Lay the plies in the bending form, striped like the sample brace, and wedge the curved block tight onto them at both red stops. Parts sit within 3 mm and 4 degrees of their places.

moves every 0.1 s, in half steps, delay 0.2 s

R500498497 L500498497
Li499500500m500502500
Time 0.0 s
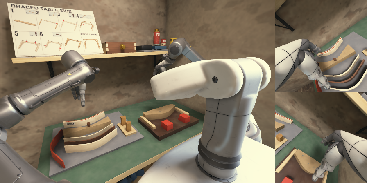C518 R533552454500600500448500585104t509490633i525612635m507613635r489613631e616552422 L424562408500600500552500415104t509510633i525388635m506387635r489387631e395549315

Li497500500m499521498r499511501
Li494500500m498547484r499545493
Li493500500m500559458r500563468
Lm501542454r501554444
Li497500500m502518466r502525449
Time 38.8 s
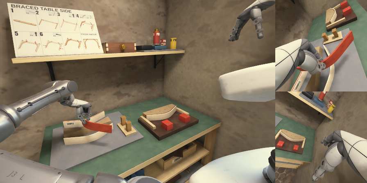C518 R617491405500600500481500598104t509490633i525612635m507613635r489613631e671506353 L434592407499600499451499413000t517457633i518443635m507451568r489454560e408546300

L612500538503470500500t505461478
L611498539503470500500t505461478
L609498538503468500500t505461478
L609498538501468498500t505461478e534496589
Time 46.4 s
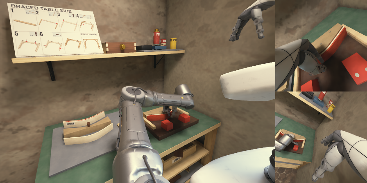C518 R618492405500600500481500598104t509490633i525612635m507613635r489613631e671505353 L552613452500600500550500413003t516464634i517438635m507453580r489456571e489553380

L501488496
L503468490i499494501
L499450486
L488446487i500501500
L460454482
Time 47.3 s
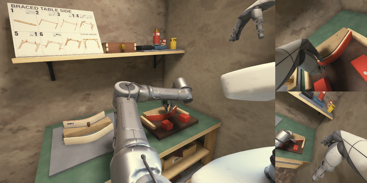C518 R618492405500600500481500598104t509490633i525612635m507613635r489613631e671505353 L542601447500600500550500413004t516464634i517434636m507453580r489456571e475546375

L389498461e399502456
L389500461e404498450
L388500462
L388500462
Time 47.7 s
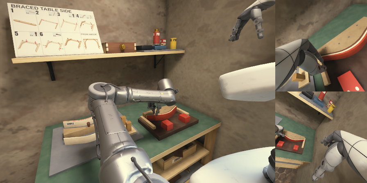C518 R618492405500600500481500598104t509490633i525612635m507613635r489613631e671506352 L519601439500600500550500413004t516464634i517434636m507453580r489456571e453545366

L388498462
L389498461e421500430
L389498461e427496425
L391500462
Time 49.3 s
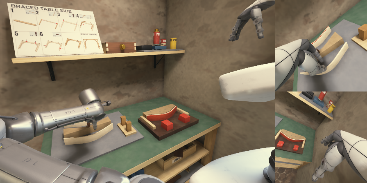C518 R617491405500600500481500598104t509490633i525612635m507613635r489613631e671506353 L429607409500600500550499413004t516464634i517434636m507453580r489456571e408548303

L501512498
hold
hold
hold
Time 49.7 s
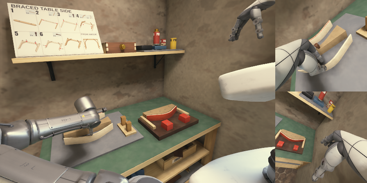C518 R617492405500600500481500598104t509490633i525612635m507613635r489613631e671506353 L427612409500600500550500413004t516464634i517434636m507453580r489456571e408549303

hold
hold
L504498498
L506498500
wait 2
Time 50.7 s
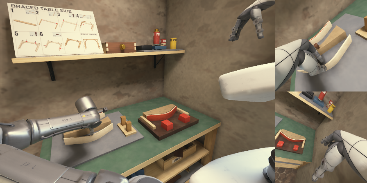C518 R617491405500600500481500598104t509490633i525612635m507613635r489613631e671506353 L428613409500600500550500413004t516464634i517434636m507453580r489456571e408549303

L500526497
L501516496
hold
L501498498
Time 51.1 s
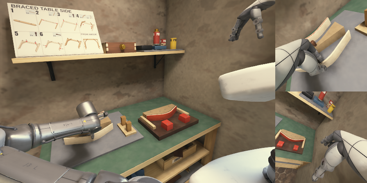C518 R617492405500600500481500598104t509490633i525612635m507613635r489613631e671506353 L428619409500600500550500413004t516464634i517434636m507453580r489456571e408552304

hold
Lt500498500i500504500
Lt501495500i501507500
Lt501495500i501507500
Lt501495500i501507499
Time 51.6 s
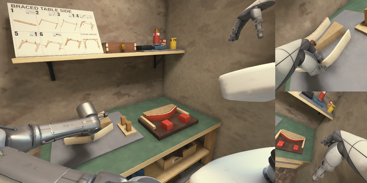C518 R617492405500600500481500598104t509490633i525612635m507613635r489613631e671506353 L428619409500600500550500413001t516462635i517437636m507453580r489456571e408552304

L501494498t501495500i501504499
L501474498t501485494i503518493m500500499r500500499
L501448498t504469485i507532483m500500496r500500497
L512418502t506458475i510543472
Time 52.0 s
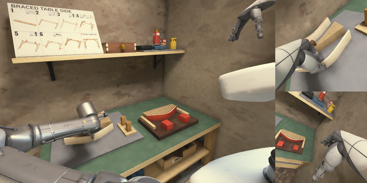C518 R617492405500600500481500598104t509490633i525612635m507613635r489613631e671506353 L428615409500600500550500413000t517458634i518442636m507453580r489456570e408551304

L525402505t505459476m500500496r500500497e511466509
L554408514500498500500t505460477m500500497r500500497e516470534
L580430523500496500500t505461477m500500497r500500497e520476557
L599460532499496502500t505461477m500500497r500500497e525486576
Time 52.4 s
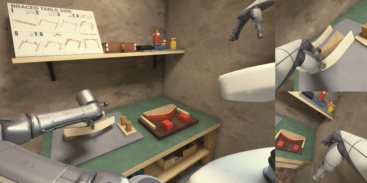C518 R617491405500600500481500598104t509490633i525612635m507613635r489613631e671506353 L433599410500600500550500414000t517457634i518442636m507453575r489456567e410545305

L608482534499496502500t505461477m500500497r500499497e531494590
L612496535499496502500t505461478m500500497r500499497e537496595
L612498535502494501500t505461478i510543472m500500497r500499497e545494596
L611498534t505461478m500500497r500499498e552494594
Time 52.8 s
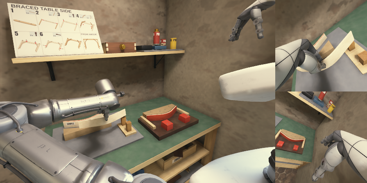C518 R617492405500600500481500598104t509490633i525612635m507613635r489613631e671506353 L458594419500600499553500415000t517457633i518442636m507453571r489455562e416543323

L611498534500496500500t505461478m500499498e558494592
L611498534500496500500t505461478m500499498r500499499
L609498532500496500500t505461478m500499499
L609498532500496500500t505461478
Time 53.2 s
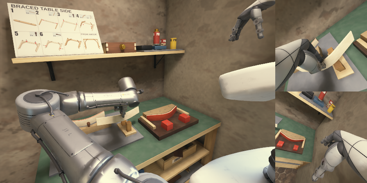C518 R617492405500600500481500598104t509490633i525612635m507613635r489613631e671506353 L478594425499600500556500417000t517457633i518442636m507452568r489454561e428541342

L609498532500496500500t505461478e584496580
L611498534500496500500t505462478e590494574
L609498532500496500500t505462478e596496569
L609498532502496501500t505462478e600500564
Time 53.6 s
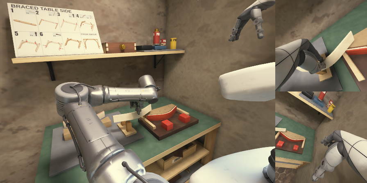C518 R617492405500600500481500598104t509490633i525612635m507613635r489613631e671506353 L502594433499600499559500419000t517457633i518442636m507452568r489454560e445540358

L609498532502496501500t505462478e604502557
L609498532501496498500t505462478e606504551
L607498531501496498500t505462478
L606496533502496501500t505462478
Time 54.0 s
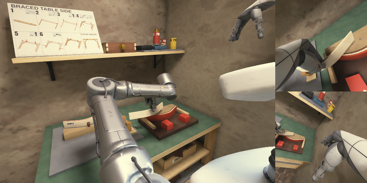C518 R618492405500600500481500598104t509490633i525612635m507613635r489613631e671506352 L528594442499600498562499421000t517457633i518442636m507452568r489454560e467540371

L606498533502496501500t505462478
L600502530503496500500t505462478
L586508526503496500500t505462478e603516514
L554520514t505462478e569516509
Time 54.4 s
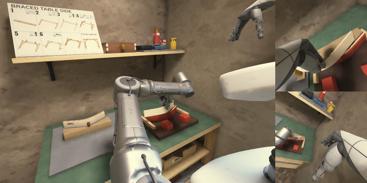C518 R618492405500600500481500598104t509490633i525612635m507613635r489613631e671505353 L550595449498600498564500423000t517457633i518442636m507452568r489454560e491542377

L522524505t505462478
L502518501t505462478
Lt505462478
Lt505462478
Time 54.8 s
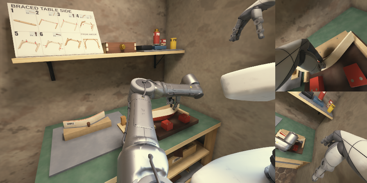C518 R617492405500600500481500598104t509490633i525612635m507613635r489613631e670505353 L555599451498600499565501424000t517457633i518442636m507452568r489454560e500545379

Lt504462478
Lt504462478
Lt504462478
L495498496t504462478
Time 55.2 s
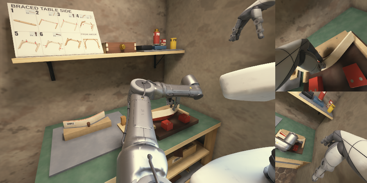C518 R618492405500600500481500598104t509490633i525612635m507613635r489613631e671505353 L556599451498600499565501424000t517457633i518442636m507452568r489454560e500545379

L494498495t504462478
Lt504462478
Lt504462478
Lt504462478
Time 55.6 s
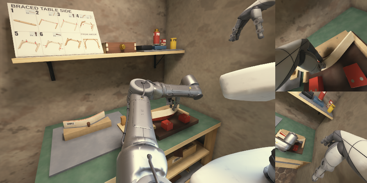C518 R618492405500600500481500598104t509490633i525612635m507613635r489613631e671505353 L555599450498600499565501424000t517457633i518442636m507452568r489454560e499545379

Lt504462478
L498506499499498502500t504462478
L499520502496494505500t504462478
L502530504495492506500t504462478
L505532504495494506500t504462478
L504530501t504462478
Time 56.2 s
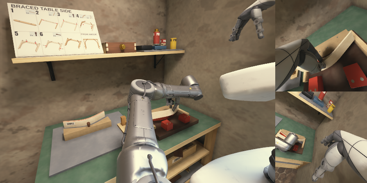C518 R618492405500600500481500598104t509490633i525612635m507613635r489613631e671505353 L555603451495600496567500426000t517457633i518442636m507452568r489454560e502548379

L503524500502498501500t504462478
L498522499503498497500t504462478i510544471
L495522496505500494500t504462478
L494520495506500492500t504462478
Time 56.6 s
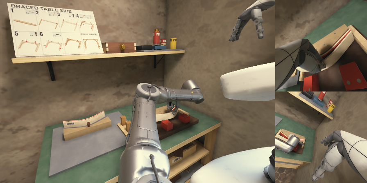C518 R618492405500600500481500598104t509490633i525612635m507613635r489613631e671505353 L556609452494600495569500427000t517457633i518442636m507452568r489454560e505552380

L495518493506500492500t504462478
L495512493t504462478
Lt504462478
Lt504461478
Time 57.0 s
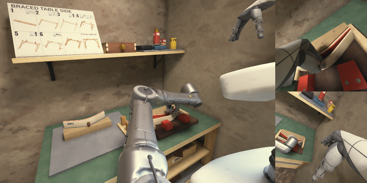C518 R618492405500600500481500598104t509490633i525612635m507613635r489613631e671505353 L555613451499600499569500427000t517457634i518442636m507452568r489454560e500554380

Lt504461478
Lt504461478
Lt501479491i504524489
Lt500500499i500501500
L500500497t500500499i500499500
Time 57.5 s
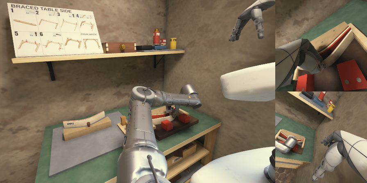C518 R618492405500600500481500598104t509490633i525612635m507613635r489613631e671505353 L555613451499600499569500427000t517458634i518442636m507452568r489454560e500554380

Lt500499500i499499500
Lt500499500i499499500
Lt500499500
L497498497t499504499i499495499m500500501r500500501
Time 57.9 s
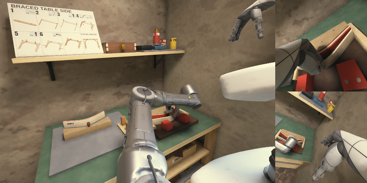C518 R618492405500600500481500598104t509490633i525612635m507613635r489613631e671505353 L556614451499600499569500427000t517460634i517440636m507452568r489454560e500554381

Lt499505500i499494499m500499504r500502505
Lt499505500m500501504r500501506
Lt500502501i500498500m500501508r500501506
L500486497501504498500m500501505r500501506
L500464494501514498500t500499500m499499504e490476497
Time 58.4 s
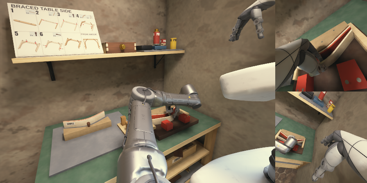C518 R618492405500600500481500598104t509490633i525612635m507613635r489613631e671505353 L555614451499600499569500427005t516465634i517434635m507452572r489455565e500554381

L503458487501520498500t500499500m499500502r500501503
L508476472501522498500m500500502
L513492464501522498500m500500502r500500501
L513498464500520500500m500500502
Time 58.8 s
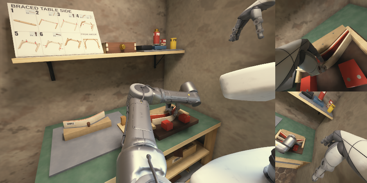C518 R618492405500600500481500598104t509490633i525612635m507613635r489613631e671505353 L557608449500600500559500419004t516464634i517435635m507452578r489457571e496549379

L510510469498514499500
L504528480498508499500m500501501
L493532499
L476518525
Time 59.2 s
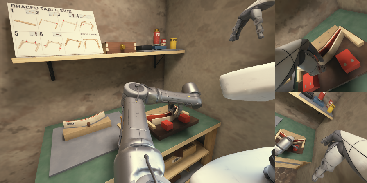C518 R618492405500600500481500598104t509490633i525612635m507613635r489613631e671505353 L559609443500600500550500414004t516464634i517435635m507452579r489456571e492550379

L469502537
L471498534e497502500
L481498523
L489498509
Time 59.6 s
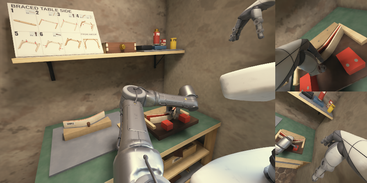C518 R618492405500600500481500598104t509490633i525612635m507613635r489613631e671505353 L555613448500600500550500413004t516464634i517435635m507453580r489456571e490552380

Li499498501
Li499497501
Li499496501
L498488496t499503500i498492501
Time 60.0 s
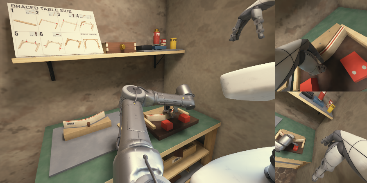C518 R618492405500600500481500598104t509490633i525612635m507613635r489613631e671505353 L553613451500600500550500413003t516464634i517437635m507453580r489456571e490552380

L502468488t499507500i498487501
L500452487t499508500i499485500
L492446491i499493500
L465456491i500500499
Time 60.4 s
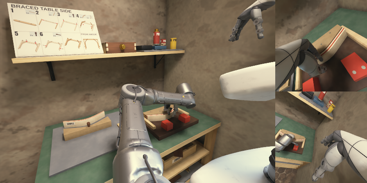C518 R618492405500600500481500598104t509490633i525612635m507613635r489613631e671505353 L553606449500600500550500413016t515471634i516424636m507453580r489456571e489549379

L429470487e439480485
L401484484e416484478
L388492483i500501500
L388498483
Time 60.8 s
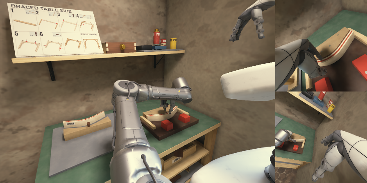C518 R618492405500600500481500598104t509490633i525612635m507613635r489613631e671505353 L541601447500600500550500413017t515472634i516426635m507453580r489456571e477544376

L391498483
L392498482e416502463
L391498483e420498458
L391498483e425498455
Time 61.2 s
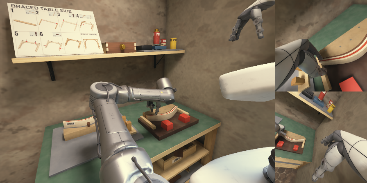C518 R618492405500600500481500598104t509490633i525612635m507613635r489613631e671506352 L518601444500600500550500413017t515472634i516426635m507453580r489456571e457545368

L389500482
L389500482
L390498485
L391498483e439504445
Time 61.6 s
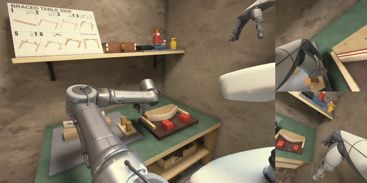C518 R618492405500600500481500598104t509490633i525612635m507613635r489613631e671506353 L495601441500600500550500413017t515472634i516426635m507453580r489456571e441545357

L391498483e446502446
L391498483e449502443
L391498483e453506444
L391498483e457506445
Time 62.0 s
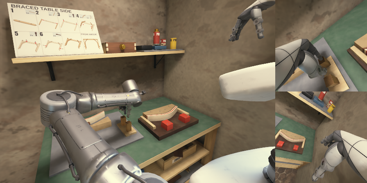C518 R617492405500600500481500598104t509490633i525612635m507613635r489613631e671506353 L469601438500600500550500413017t515472634i516426635m507453580r489456571e428546344

L394498483e462506446
L391498483e466506450
L392498485e471506451
L391498483e474506454
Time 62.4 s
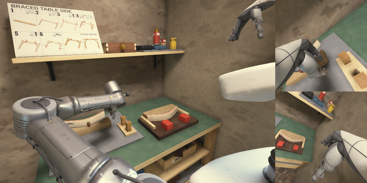C518 R617491405500600500481500598104t509490633i525612635m507613635r489613631e671506353 L446601434500600500550499413017t515472634i516426635m507453580r489456571e419546332

L394498483e478506458
L398498484e483502464
L405500485
L427504487
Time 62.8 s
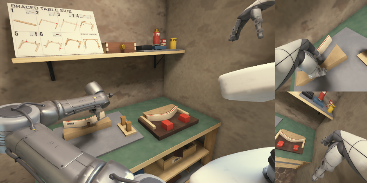C518 R617492405500600500481500598104t509490633i525612635m507613635r489613631e671506353 L426601432500600500550499413017t515472634i516426635m507453580r489456571e414547322

L458514491
L483516496
hold
L501500498
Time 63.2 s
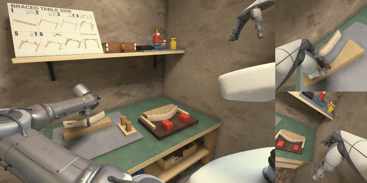C518 R617491405500600500481500598104t509490633i525612635m507613635r489613631e671506353 L415604430500600500550499413017t515472634i516426635m507453580r489456571e413549319

hold
hold
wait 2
L506498500
hold
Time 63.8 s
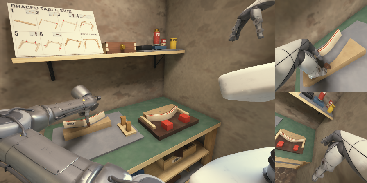C518 R617492405500600500481500598104t509490633i525612635m507613635r489613631e671506353 L415604430500600500550500413017t515472634i516426635m507453580r489456571e413549319

hold
hold
L501516498
L501534498
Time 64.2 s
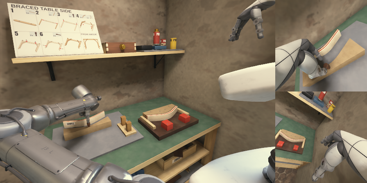C518 R617492405500600500481500598104t509490633i525612635m507613635r489613631e671506353 L416604430500600500550500413017t515472634i516426635m507453580r489456571e413549319

L501540498
L501532498
L503518497
L501506496
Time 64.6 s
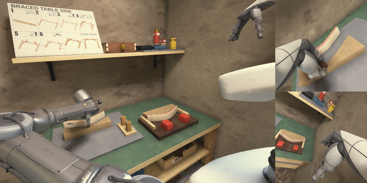C518 R617492405500600500481500598104t509490633i525612635m507613635r489613631e671506353 L416611430500600500550500413017t515472634i516426635m507453580r489456571e412552320

hold
hold
Lt500498500i500501500
Lt501495500i500505500
Lt501495500
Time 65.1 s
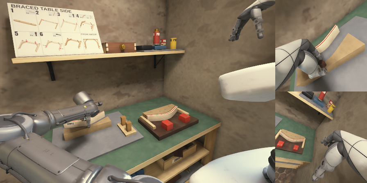C518 R617492405500600500481500598104t509490633i525612635m507613635r489613631e671506353 L416612430500600500550500413017t515472634i516426635m507453580r489456571e412552320

Lt501495500i500505500
Lt501496500i501505500
Lt501496500i501505500
Lt500501500i501505500
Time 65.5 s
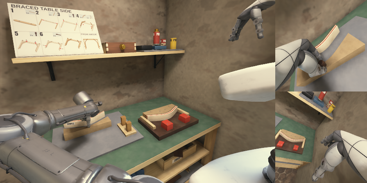C518 R617492405500600500481500598104t509490633i525612635m507613635r489613631e671506353 L416612430500600500550500413008t516467634i517431635m507453580r489456571e412552320

Lt501493498i501507498
Lt502476491i503522491m500500498r500500498
Lt505461482i507535482m500500496r500500497
Lt506457478i508538478r500500497
Lt505457478i508538478m500500497r500500497
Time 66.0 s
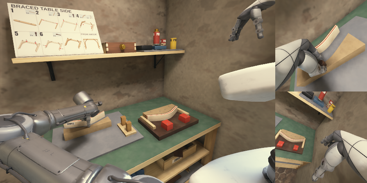C518 R617492405500600500481500598104t509490633i525612635m507613635r489613631e671506353 L416612430500600500550500413005t516465634i517435635m507453579r489456570e412552320

Lt505458478m500500497r500500497
Lt505458479m500500497r500500497
Lt505459479i508539478m500500497r500500497
L501494498t505459479m500500497r500499497
